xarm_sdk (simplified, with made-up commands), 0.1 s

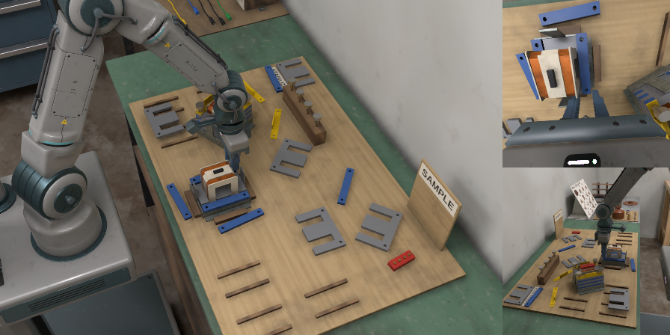R 462 38 78, 0 0 -100, 1 100 0, 23. Base. Camera 143 -849 1138, 25 61 -76, 92 -39 -1
arm.set_servo_cartesian([462.4, 37.7, 78.5, 179.9, 0.1, 179.7])
arm.set_gripper_position(180)
base.move(0.0, 0.0, 0.0)

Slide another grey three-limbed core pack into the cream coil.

arm.set_servo_cartesian([469.8, 27.1, 114.4, 179.9, 0.1, 179.8])
